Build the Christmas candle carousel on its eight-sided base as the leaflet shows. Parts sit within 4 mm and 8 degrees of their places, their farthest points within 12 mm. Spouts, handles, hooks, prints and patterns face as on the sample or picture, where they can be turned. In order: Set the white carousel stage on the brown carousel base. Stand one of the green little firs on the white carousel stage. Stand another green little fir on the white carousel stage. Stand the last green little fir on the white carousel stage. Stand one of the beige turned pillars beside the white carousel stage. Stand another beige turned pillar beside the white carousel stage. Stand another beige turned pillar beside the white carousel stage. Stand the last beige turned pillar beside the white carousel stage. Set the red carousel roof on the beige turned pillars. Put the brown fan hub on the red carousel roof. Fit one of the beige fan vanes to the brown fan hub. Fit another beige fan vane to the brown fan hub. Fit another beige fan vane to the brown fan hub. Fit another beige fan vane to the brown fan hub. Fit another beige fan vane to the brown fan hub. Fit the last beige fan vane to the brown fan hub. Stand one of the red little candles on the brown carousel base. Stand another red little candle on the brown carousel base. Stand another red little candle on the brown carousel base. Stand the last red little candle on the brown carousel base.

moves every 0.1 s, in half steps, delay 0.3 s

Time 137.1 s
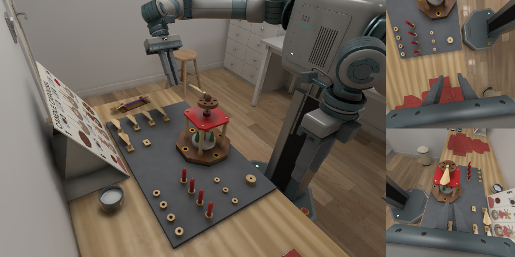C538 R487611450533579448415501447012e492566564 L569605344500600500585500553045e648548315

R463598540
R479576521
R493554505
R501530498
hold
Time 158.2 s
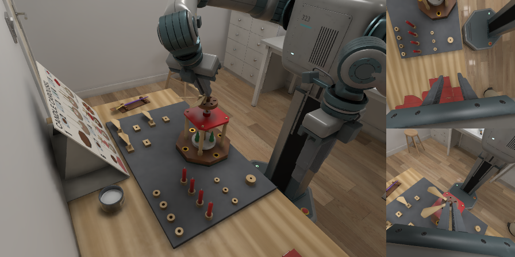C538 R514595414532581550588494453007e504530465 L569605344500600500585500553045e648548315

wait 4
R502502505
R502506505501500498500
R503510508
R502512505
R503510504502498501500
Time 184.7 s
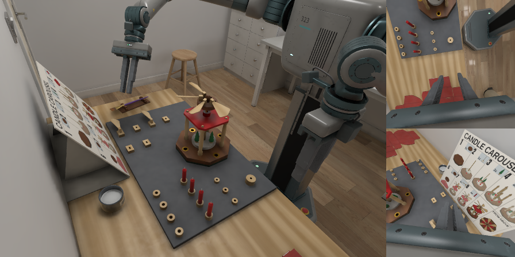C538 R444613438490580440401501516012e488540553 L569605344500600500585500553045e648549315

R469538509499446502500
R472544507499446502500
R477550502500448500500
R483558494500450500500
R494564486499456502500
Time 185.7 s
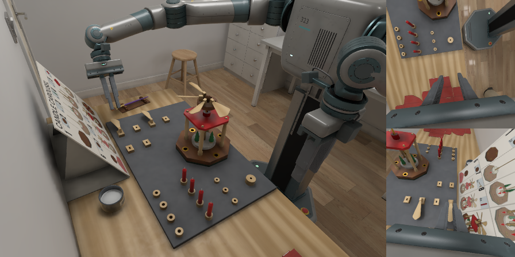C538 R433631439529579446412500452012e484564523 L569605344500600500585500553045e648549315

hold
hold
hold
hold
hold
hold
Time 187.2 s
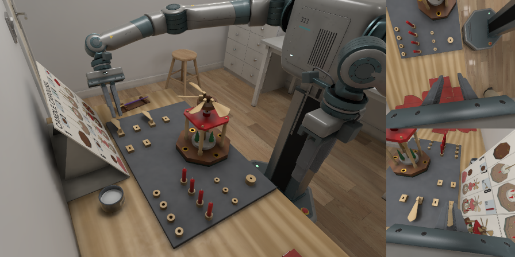C538 R435638435532580449415500448012e484567516 L569605344500600500585500553045e648549315

R514530476
R517538470
R518538473
R518534477
R513522486
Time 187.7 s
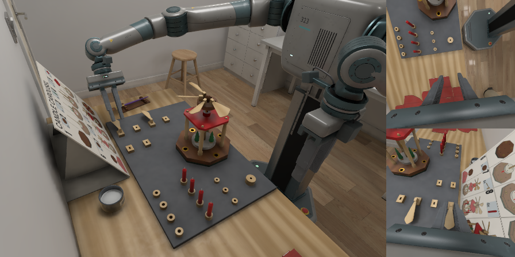C538 R436641432532579448415500447021e485569513 L569605344500600500585500553045e648549315

hold
hold
hold
hold
R504498502500500500478
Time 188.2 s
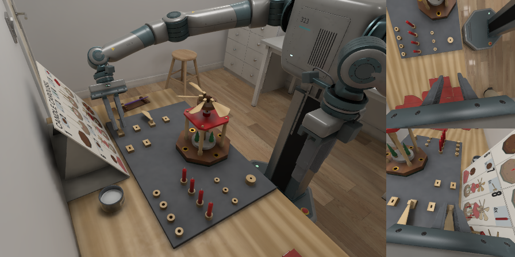C538 R438647429532579448415500447021e486573510 L569605344500600500585500553045e648549315

hold
hold
hold
R503488504
R503474504
R504452502
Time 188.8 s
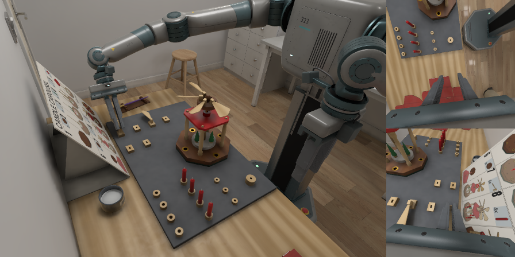C538 R438647428532579448415500447007e486573509 L569605344500600500585500553045e649549315

R506432501500502500500
R509416495500510500500e488446534
R512402488500520500500
R519396478500532500500
R526396470499540502500
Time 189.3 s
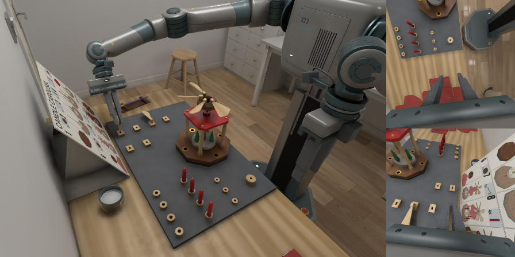C538 R438642428532579448415500447007e485570512 L569605344500600500585500553045e649549315

R534402461499546502500
R538408454499550502500
R545416448500552500500
R549424444500552500500
R553430441500552500500
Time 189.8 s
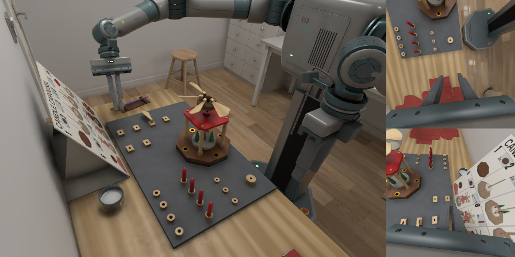C538 R441622424520580443406499466007e483555526 L569605344500600500585500553045e649549315

R556436440500552500500
R559440438500552500500e519386456
R562446437500552500500
R563450435500552500500
R564454437502552501500e535398410
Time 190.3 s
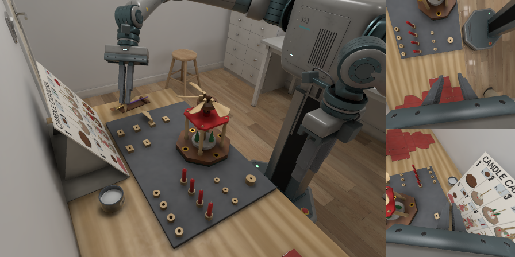C538 R450608412498580441400498501007e484538530 L569605344500600500585500553045e648549315

R565456438502554501500e535418406
R568458442502554501500
R573460446499554502500
R576460453499554502500
R583460462499554502500
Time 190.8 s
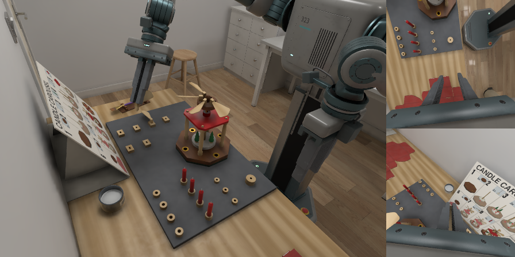C538 R463597398475581447408497538007e491515516 L569605344500600500585500553045e648549315

R587462471500554500500
R592464485502552501500e567444403
R596468500503552499500e570444410
R598474518503552499500e571446421
R595480537503554499500e567452435
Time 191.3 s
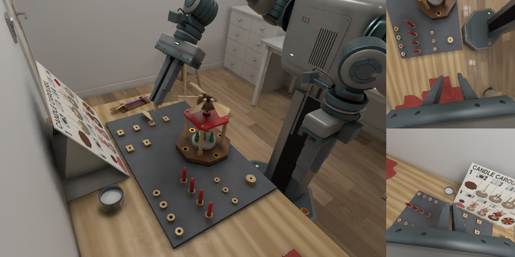C538 R479590389457581459428496569007e500502497 L569605344500600500585500553045e648549315

R591488555502554501500e562458446
R587492569502552501500e557462456
R582498578502552501500e552466461
R580502583503552499500e549470464
R581508586501550498500e545476466
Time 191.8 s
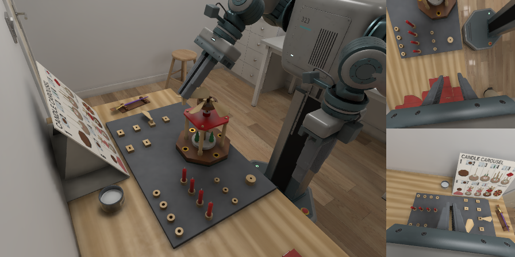C538 R498586394446581478456495590007e514491482 L569605344500600500585500553045e648549315

R581514586501548498500e542480469
R576522581501538498500e534488472
R564530569501528498500e524496474
R546536551
R527538531501508498500
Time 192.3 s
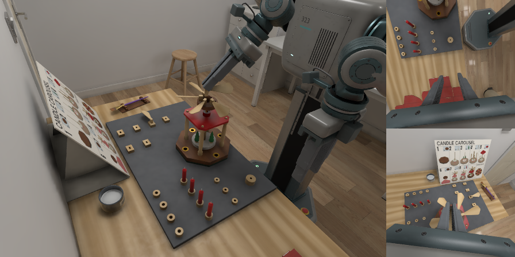C538 R512587408442581495486495599007e524484476 L569605344500600500585500553045e648549315

R515532516
R505520507
hold
hold
hold
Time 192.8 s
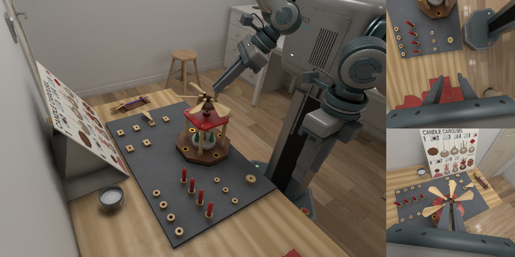C538 R521594417442582503498495600007e527484472 L569605344500600500585500553045e648549315

hold
hold
R499500502
R498500504
R498500504
hold
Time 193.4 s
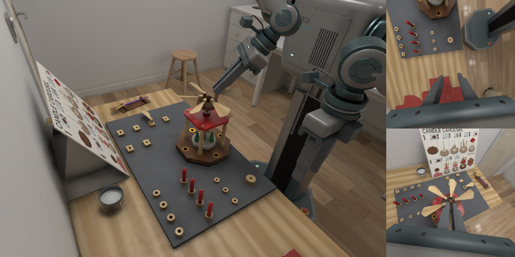C538 R521595417442582503498495600007e527485471 L569605344500600500585500553045e648549315

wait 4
R501498503
hold
hold
R499500502
R497502501500498500500
R497506501
R496508503
R500510504
R502508505496500503500
